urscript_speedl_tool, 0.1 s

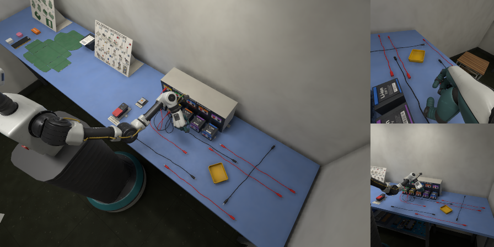R -4 1073 572, 48 87 1, 3 -1 -100, 12, tips 17 28 107, 17 67 108, 7 43 74, -10 40 66, -21 39 60. Base. Camera 1207, -2 87 49, 100 3 0

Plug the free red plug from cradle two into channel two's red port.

speedl(in_tool([-0.058, 0.093, 0.055, -0.15, -0.01, 0.26]), a=5)
rq_move(222)
set_thumb([0.000, 0.000, 0.000])
set_index([0.000, 0.000, 0.000])
set_middle([0.000, 0.000, 0.000])
set_ring([0.000, 0.000, 0.000])
set_little([0.000, 0.000, 0.000])
set_base([0.000, 0.000, 0.00])
